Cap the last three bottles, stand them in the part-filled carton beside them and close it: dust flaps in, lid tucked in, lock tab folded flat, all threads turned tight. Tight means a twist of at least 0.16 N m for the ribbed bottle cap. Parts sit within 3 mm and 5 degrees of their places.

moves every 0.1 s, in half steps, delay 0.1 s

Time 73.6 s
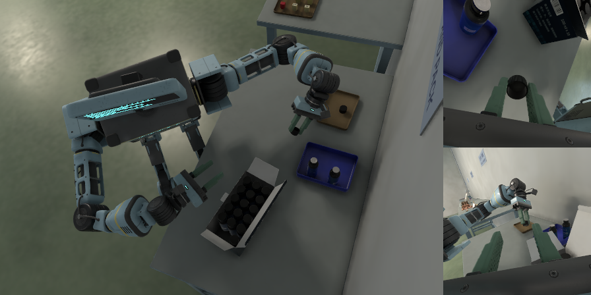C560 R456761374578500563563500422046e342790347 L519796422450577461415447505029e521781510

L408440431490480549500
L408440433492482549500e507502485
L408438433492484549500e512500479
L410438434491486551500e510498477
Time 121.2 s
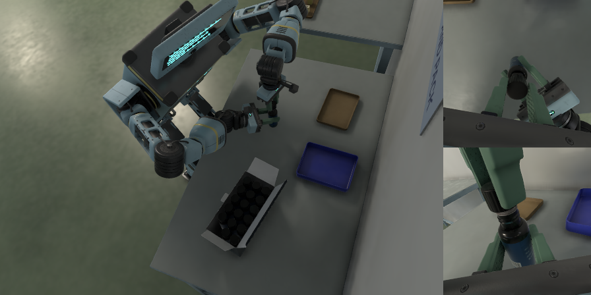C560 R509805450594526524525500403036e418755381 L504790449500600500435500424029e527740522

L500510500
L500510500
L500510500
L500510500
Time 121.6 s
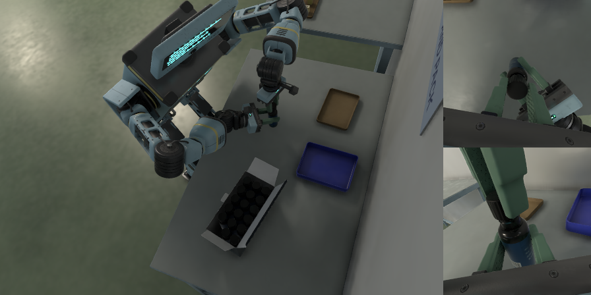C560 R509805450594526524525500403036e418755381 L504792449500600500435500424029e527741522

L500512500
L500510500
L502510500
hold
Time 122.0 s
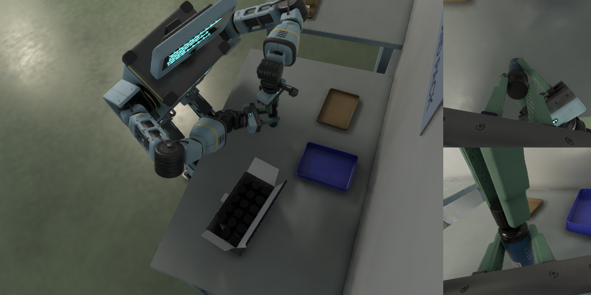C560 R509805450593526524525500403036e418754381 L504794449500600500435500424029e528742522

R500498500500500500500 L500500500500500500500
L500498500
hold
hold
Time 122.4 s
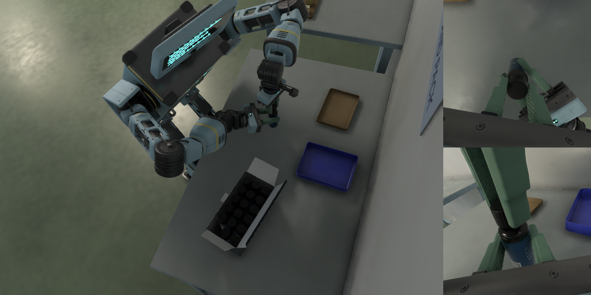C560 R509805450593526524525499403036e418754381 L504794449500600500435500424029e528742522

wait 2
L500502500500528500500
L500502500500558500500
L500502500500580500500
L500502500500596500500
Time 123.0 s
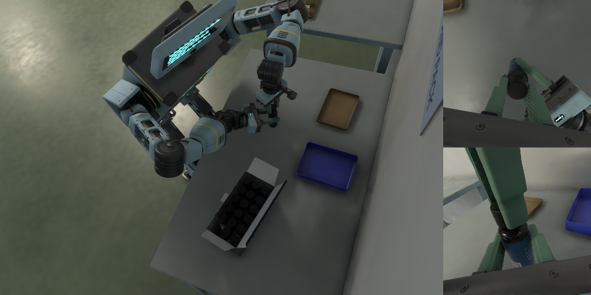C560 R509805450593526524525500403036e418754381 L504795449500600500420500440029e528744522

L500502500500604500500e505516494
L500502500500604498500
L500502500500604498500
L500502500500604500500
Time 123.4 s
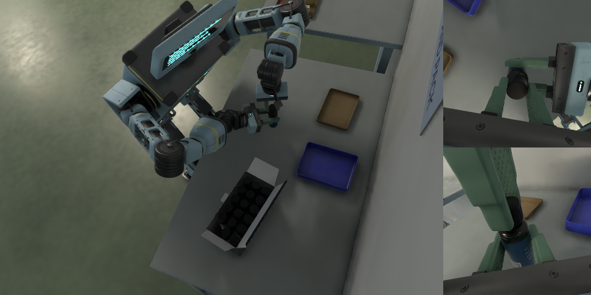C560 R509805450594526524525500403036e418754381 L504795449500600500401500511029e530748521

L500502500500604500500e504516496
L500502500500604498500
L500502502500604498500
L500504502500606498500
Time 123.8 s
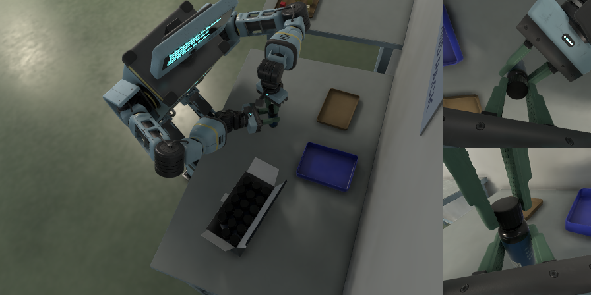C560 R509805450594526524525499403036e418754381 L504795449500600500438500578029e531752520

R500500500 L500502500500606498500e502514496
L500502500502604498500
L500502500500604498500
L500502500500606500500e502504502
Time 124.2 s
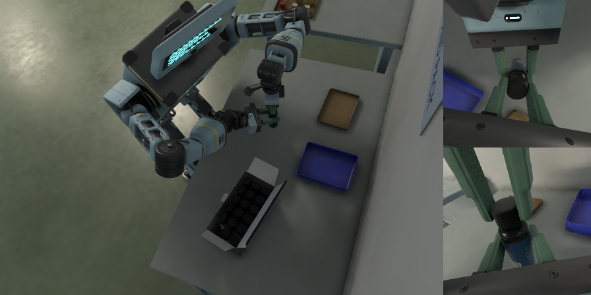C560 R509805450594526524525499403036e418755381 L504795449500600500512500599029e532756519

L500502502500604498500e498486504
L500502502500604498500
L500502500500604498500e502510498
L502502500500602500500
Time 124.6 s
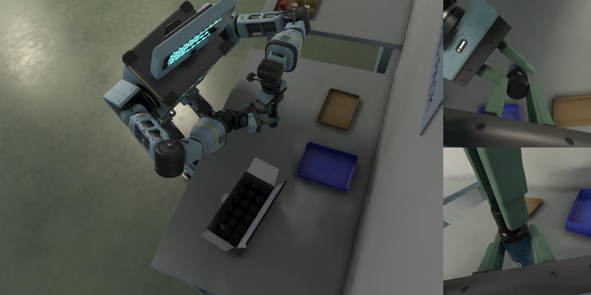C560 R509805450594526524525499403036e418755381 L504795449500600500573500569029e532756519

L502502500500588500500
L500502500500570498500
L500502500500540498500
hold
